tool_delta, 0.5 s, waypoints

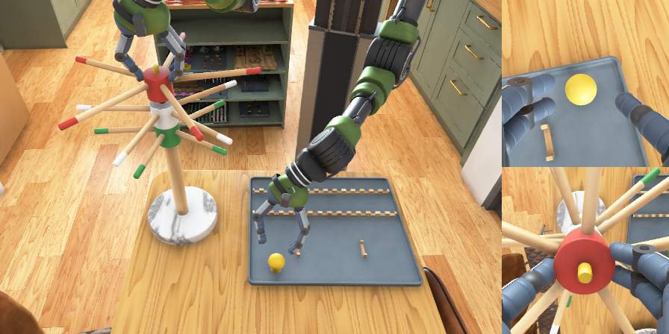R -176 377 650, 3 99 10, 100 -4 8, 42, tips 0 -32 145, 12 28 146, -12 28 146. L 63 721 510, -17 82 -55, -95 0 30, 52, tips 0 35 146, 12 -34 147, -12 -34 147. Base. Camera 1762, 0 69 72, 100 0 0

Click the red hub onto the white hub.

R498500532500500500485t500530490i500472489m500473490 L500500499t500500500i500500500m500499500 B500500500
